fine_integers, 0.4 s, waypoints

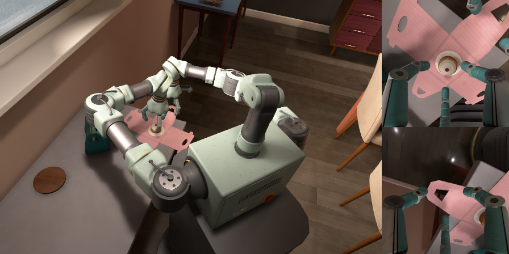R 600 -57 811, -3 4 -100, -59 81 5, 80, tips 0 -48 147, 41 24 146, -42 24 147. L 514 61 844, 6 10 -99, 30 -95 -8, 69, tips 0 43 146, 37 -21 147, -37 -21 146. Base. Camera -257 374 1751, 55 -37 -75, -47 -88 8
60003,-5722,81126,9687,-29684,-795,7978,0,-4782,14683,4148,2385,14643,-4152,2411,14681,51384,6135,84399,-30148,-4660,-1171,6947,0,4297,14625,3718,-2115,14683,-3687,-2108,14622,0,0,0

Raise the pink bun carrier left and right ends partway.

60012,-5720,81126,9689,-29685,-795,8007,0,-4775,14687,4154,2366,14647,-4130,2425,14704,50931,6798,85076,-30256,-4347,-1170,6814,0,4107,14665,3544,-2022,14687,-3546,-2020,14668,-8,5,-3
